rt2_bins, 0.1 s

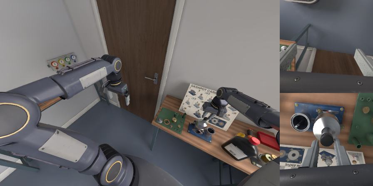R 576 -219 177, 0 0 -100, -10 100 0, 28. L 331 315 338, 0 0 -100, 0 100 0, 110. Base. Camera 47 38 741, 66 32 -68, 44 -90 0

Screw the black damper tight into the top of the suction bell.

0 122 130 128 128 128 128 191 128 128 128 128 128 128 0 128 128 128
